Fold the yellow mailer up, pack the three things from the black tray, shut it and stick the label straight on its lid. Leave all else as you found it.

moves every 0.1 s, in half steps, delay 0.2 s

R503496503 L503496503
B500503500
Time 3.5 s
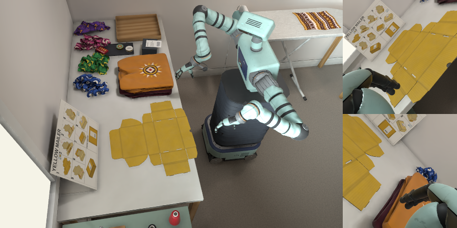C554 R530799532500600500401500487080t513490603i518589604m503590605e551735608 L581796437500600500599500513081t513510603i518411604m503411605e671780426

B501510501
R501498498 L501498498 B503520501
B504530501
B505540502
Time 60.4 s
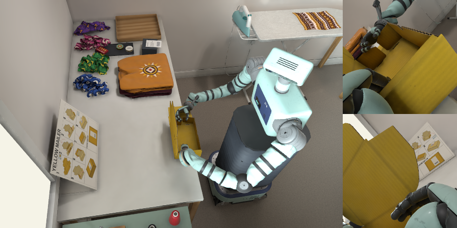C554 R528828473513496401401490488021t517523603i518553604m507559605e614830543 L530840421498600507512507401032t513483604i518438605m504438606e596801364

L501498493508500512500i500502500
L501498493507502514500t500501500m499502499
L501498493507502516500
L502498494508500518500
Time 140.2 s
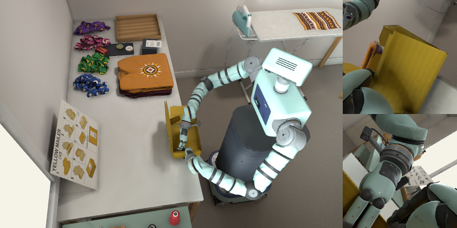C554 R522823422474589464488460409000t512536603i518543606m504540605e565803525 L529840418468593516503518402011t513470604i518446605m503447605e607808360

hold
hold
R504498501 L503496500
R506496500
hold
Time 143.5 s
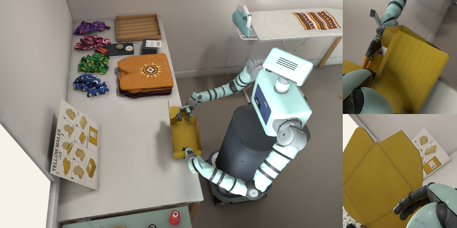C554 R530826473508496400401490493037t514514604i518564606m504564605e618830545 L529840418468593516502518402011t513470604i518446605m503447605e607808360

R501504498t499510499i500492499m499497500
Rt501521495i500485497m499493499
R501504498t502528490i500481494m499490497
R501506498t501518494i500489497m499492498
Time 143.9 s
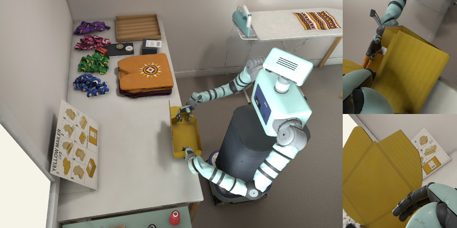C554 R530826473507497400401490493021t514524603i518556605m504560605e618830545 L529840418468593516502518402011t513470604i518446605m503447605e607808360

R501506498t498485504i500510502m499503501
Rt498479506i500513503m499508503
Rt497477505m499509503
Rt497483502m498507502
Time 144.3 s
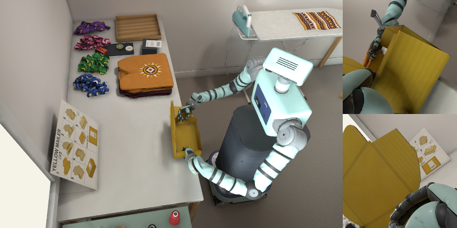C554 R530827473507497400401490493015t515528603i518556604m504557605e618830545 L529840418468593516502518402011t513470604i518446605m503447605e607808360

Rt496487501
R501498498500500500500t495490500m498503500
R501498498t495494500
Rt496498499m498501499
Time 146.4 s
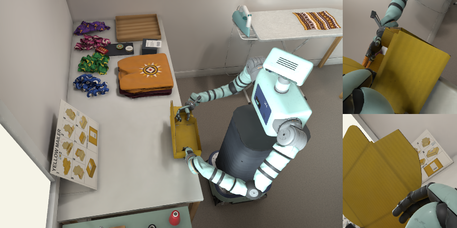C554 R529827473508498400401485492027t514520604i518560605m503560605e617831543 L529840418468593516502518402012t513470604i518446605m503447605e607808360

Rm499501500
hold
hold
Rm500500501 L500498500t500490497i500505499m500504499
L497496500t502480492i500512496m500508497
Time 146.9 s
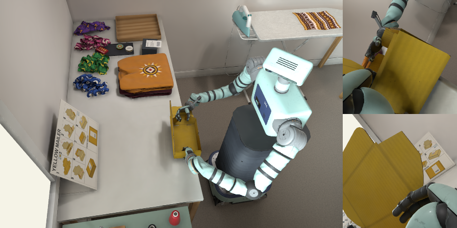C554 R529826473508497400402484493029t513518605i518560605m502561605e617831542 L529840418468593516502518402012t513470604i518446605m503447605e607808360

Lt503472485i499518493m501511495
Rm500500499 L500496503t504474486i499514494
L500494503502502501500m501509496
Rm500500499 L500494503505502504500
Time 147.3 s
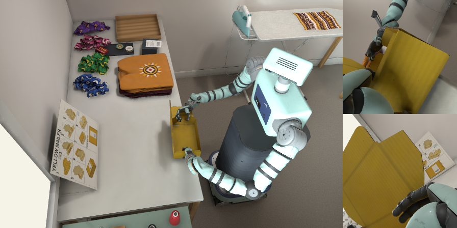C554 R529826473508497400402484493029t513518605i518560605m503561606e617831542 L529840418468593516503518402004t512467603i518450604m503449604e607807360

L502496504505502504500i500514494
Rm500501500 L502496504505502504500
R503504497t496498499 L503496503505502504500
hold
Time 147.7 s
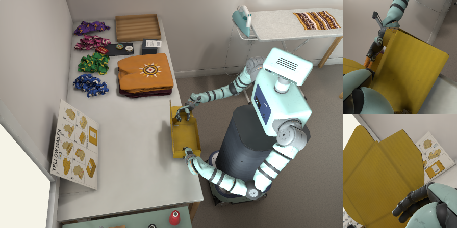C554 R529826473508497400402484493029t512518605i518560605m503560605e617831542 L529839418467593518501519402004t512467603i517451604m504450604e608808360

L500496503
L500496503
hold
Rm499501501 L502504501504502501500
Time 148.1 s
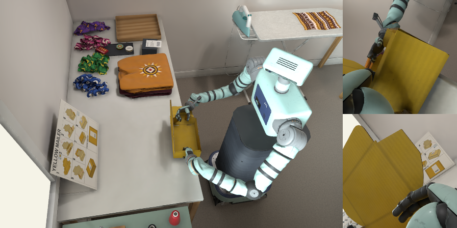C554 R529826473508497400402484493029t512518604i518560605m504560605e617831542 L529839418465592518501520402004t513467603i517451604m504450604e608808360

L503514503506502502500
L502520504506502502500
Rm499500500 L502526504507504501500
Rt496498500 L503528503
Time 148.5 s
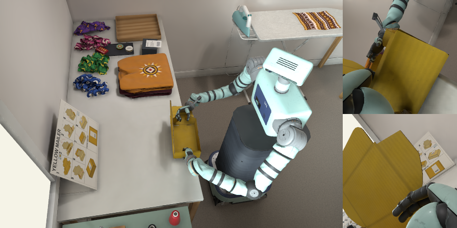C554 R529826473508497400402484493029t513518604i518560605m504561606e617831542 L529841418465592520500521402004t513467603i517451604m504450604e609809360

hold
Rm499499499 Lm500507497
hold
hold
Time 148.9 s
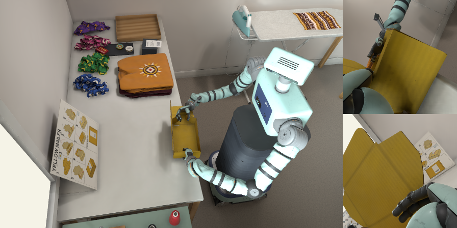C554 R530826473508497400402484493030t512518604i518560605m503561606e617831541 L529841418466591522500524403004t511467603i517451603m504451604e608810361

hold
Rt497499500 L500526503
L497530500503506503500
L496532499503508503500
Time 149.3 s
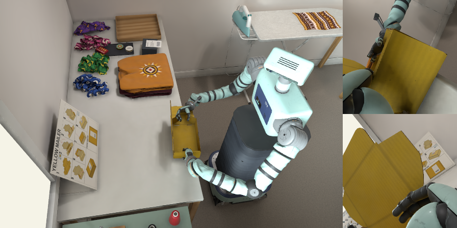C554 R530826473508497400402484493029t512518604i518560605m503560605e617831541 L529841418466591522501523403004t511467603i517451603m504451604e608810361

Rm500500501 L496534499
L496534499503506503500
hold
hold
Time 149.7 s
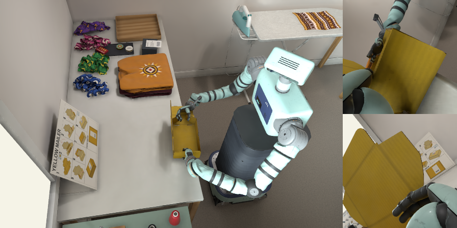C554 R530826473508497400402484493029t512518604i518560605m503560605e617831541 L529842418466591522499523403004t511467603i517451603m504451604e608809362

Rt498499500
R495496496t498493500i500506501m500506500 L497528500t502486495i500507498m500504499
R496482499t498485499i500512500m500512499 L497520500t500501500i500501500m500501500
R497470510t498478498i500516500m500518498 L496512499i500499500m500499500
R496464526500500500500t500476498i500517500m500519499 L497504500t500501500i500499500m500498500
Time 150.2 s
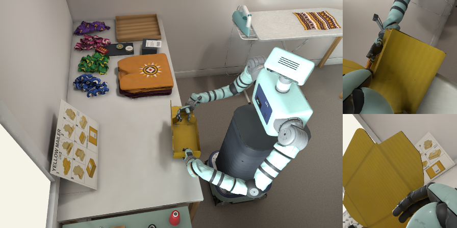C554 R530826473508496400402484493031t512517605i518561605m503562606e617831542 L529841418466591522499523403004t511467603i517451603m504450604e608809361

R500478550507500495500t502484499i500515500m500517500 L498500499t500501500i500498500m500498500
R503506574520502486500i500511499m500512500 L500500500t500502500i500497500m500497500
R505528578528506482500t502498500i500507499m500506500 Lt500512501i500489501m500491501
R503538564533506483500i500504499 Lt501520500i500480501m500485501
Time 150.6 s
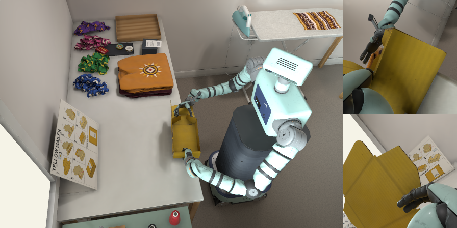C554 R529821479508499400401486493079t511491603i518582606m503584605e617829549 L528841418466591524497524403009t512470603i517449604m504449604e608809361

R503542527537504487500 L506476500498500499500t501523500i500472500m500484501
R503544479542502494500 L507432501492498493500t501515500i500475498m499487500
R503534463534500500500 L509406511488496492500i500492500
R503514481 L513406527486494498500i500505501
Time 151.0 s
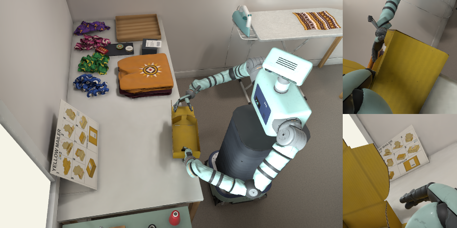C554 R529830492505523403400499495080t513489603i518589604m503590605e616818567 L528839418466591523497524403043t512487604i517429605m504435605e607809360

L520432554484492507500i500510501
R503498500 L526468586480490517500e476500525
L523510590483490520500t500499500
L512550569490492518500
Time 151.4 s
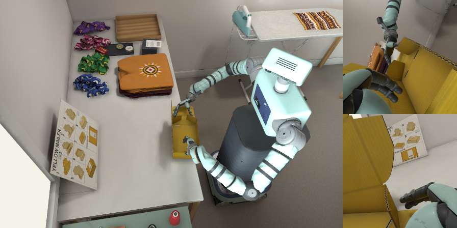C554 R529835487505537407400500495080t513489603i518589604m503590605e611814571 L531821424466593511502513401057t513495604i517424605m503427605e602799356

L506576539495496512500
L500586513
L497578500
L501562498500500500500
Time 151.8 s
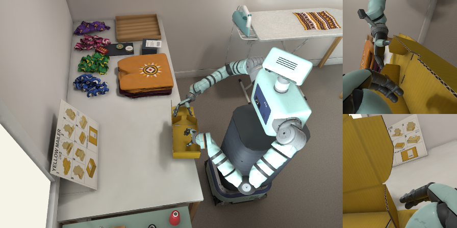C554 R529835487505537407400500495080t513489603i518589604m503590605e611814570 L533830439455589500507504400055t513494604i517427605m503427605e601807365

R503498481 L501538498
R505502451 L503520497
R503506429 L500518497t503499501
R500506421 Lt505499501i502500501
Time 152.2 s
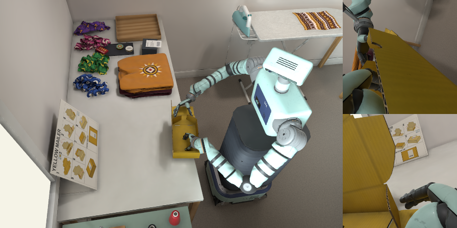C554 R530835485505537407400500495080t513489603i518589604m503590605e610814570 L533842440454589500507504400055t510495604i516427605m503427605e605811367

R501504419 Lt506499501
R502502420 Lt507498501i503499501
R502500439
R499498470 Lt508498501i504499501
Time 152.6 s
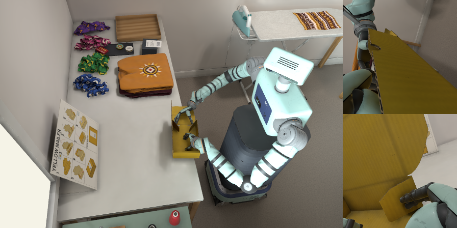C554 R530836470505537407400500495080t512489603i518589604m503590605e608822558 L533842440454589500507504400055t509495604i515428605m503427605e605812368

R498496517 Lt509499501
R497494566t501500500 Lt509499501i505500501
R495492598 Lt510499500
R495492607e502434593 Li505500500
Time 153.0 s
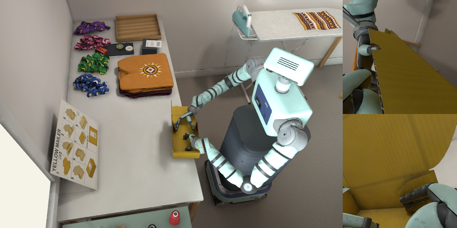C554 R531836463505537407400500495080t513490603i518589604m503589605e608825552 L533842440453589501507504400054t509494604i516427605m503427605e605812368

R496492581e504448566 Lt505497500i503500500m500501500
R497494537 Lt503492500i501503500m500502500
Lt503491500i501504500
Lt503493500i502503500
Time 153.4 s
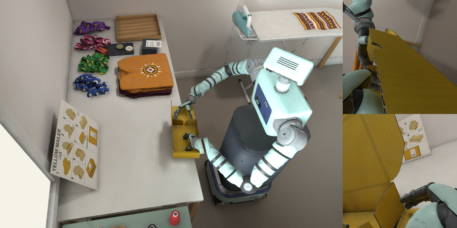C554 R530835484505537407400500495080t513490603i518589604m503590605e608812571 L532842440453588501507505400055t510495604i516428605m503428605e605812367

R498498499 Lt504495500i502503500
Lt504497501i502503501m500499500
Li502502501
R520498517502508501500t499504501i500495501m500494500 Lt504498501
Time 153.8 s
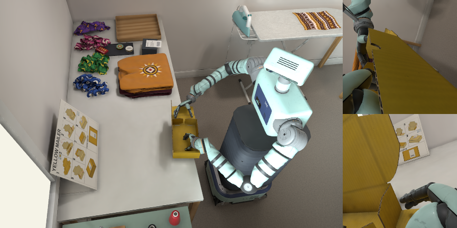C554 R530835484505537407400500495080t513490603i518589604m503590605e608812571 L533842440454589500507504400054t509494604i515427605m503429605e605812367

R553498548503522508500t499510501i500489501m500488500e596508517 Li503501500
R575498572505528512500t500512501i500489501m500488500e643512512 Li503500500
R580498582507528511500t500513500i500489500m500488500
R579504583508524509500t500511500i500489500m500488500 Lt504498500m500499500
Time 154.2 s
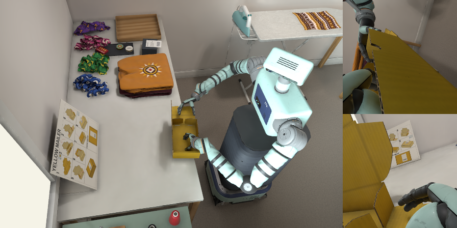C554 R537835492494539408400496505072t513496604i518580606m503581605e618813573 L533842440454589500507504400054t509495604i515428605m503428605e605812368

R574512582509516508500t500512500i500490500m500488500
R557538562499512507500t500512500i500489500m500489500
R535580533482516506500t500505500i500498500m500499500e468450544 Lt504499501
R506580502478516505500t501514498i500492499m500496499e460510500
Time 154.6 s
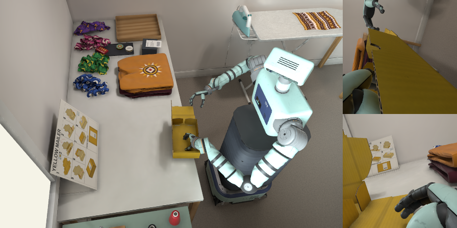C554 R553837510477543413403488520044t513511605i518568606m503567605e645806579 L533842440453588500507504400055t509495604i515427605m503427605e605812368

R470540467489510504500t500502500i500497500m500498500e482556463
R460490458500500503500t500505499i500493499m500496500e494550464
R475444471509486502500t499497501i500501500m500499501e497508495
R483424477520474501500e488484514
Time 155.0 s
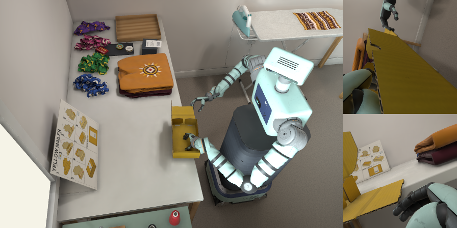C554 R551849508468532411405488530029t513520604i518561605m503562605e639806580 L533842440454589500507504400055t509495604i515428605m503427605e605812368

R475428474533466505500e469486515
R467438471539460513500t500499500e427466530
R465448473538456517500
R471458472533456520500 Lt504498500
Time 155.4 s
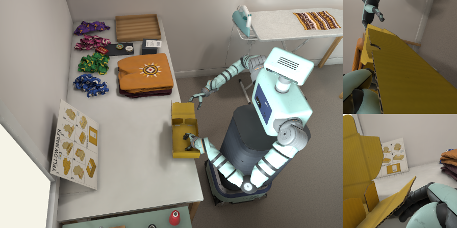C554 R546834502487550414402479502031t512518605i517561605m503562606e631804583 L533842440453588500508504400055t509495604i515428605m503427605e605812368

R474470478526460519500e335336535
R474474488524466518500e357342507
R474472488524464521500i501502501e388372483
R473472482525458524500e405396469
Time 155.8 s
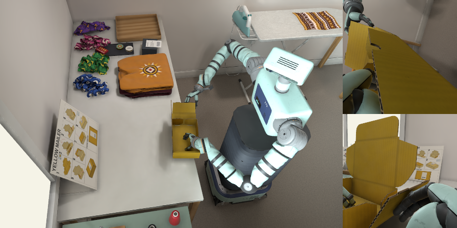C554 R542828498502565424410469471031t512517605i517561605m503562606e606782590 L533842440454589500507504400055t509495604i515428605m503427605e605812368

R476474479525454526500
R478476476522452529500i500501500
R479480472521452531500
R479480469521452531500
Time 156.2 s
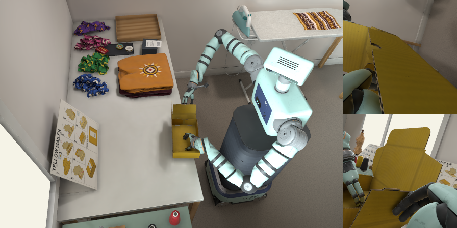C554 R536823494508578438431460440031t512517605i518562606m503562606e585759584 L533842440454589500507504400055t509495604i515428605m503427605e605812368

R480482467517452533500
R482486469513452534500 Lt504498501
R483488467510452535500
R485490466510454532500i500499500
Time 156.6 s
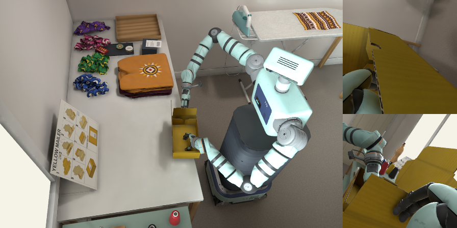C554 R532820488507587452469456416031t512517605i518562606m503561606e573751575 L533842440454589500507504400055t509495604i515428605m503427605e605812368

R490492460510468522500m500501500
R495494451509488511500
R491508455509498502500
R482526466511500499500m500502500
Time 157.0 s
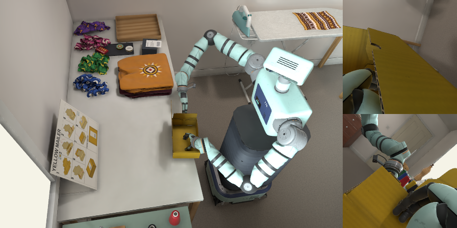C554 R529818481501591460502460409031t512517605i518562606m503560605e565748566 L533842440454589500507504400055t509495604i515428605m503427605e605812368

R481542476511502499500
R490552481508502499500i500503500
R497558485513502500500
R500558484520500501500
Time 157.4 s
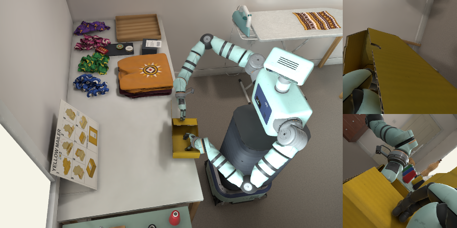C554 R526825474502594466502466406031t512517605i518561606m503562605e560749557 L533842440454589500508504400055t509495604i515427605m503427605e605812368

R502558486534500500500
R500556487545502499500i500499500
R498538493536502502500m500498500
R498514496517500502500i499498500
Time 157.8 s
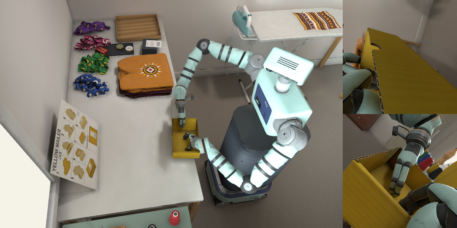C554 R527838472501599485503485401034t512516605i518563605m503563605e554750547 L533842440454589500508504400055t509495604i515428605m503427605e605812368

R500502500i499498500m500498500
Rt501503500
hold
Rt501503499
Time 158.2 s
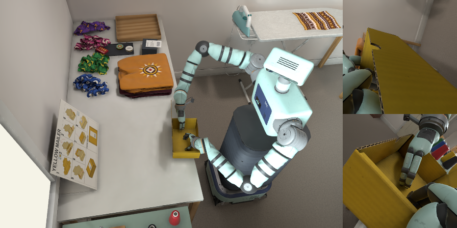C554 R526841471501600496502496400034t512515605i517562606m503562605e551745537 L533842440454589500508504400055t509494604i515427605m503427605e605812368

Rt501504499i500497499
R499500502t501515497i500490498m500495499
R499498504497500500500t502525493i500484496m500492498
R499496504493500502500t503531489i500481494m500490496
R500494503492500503500m500493497
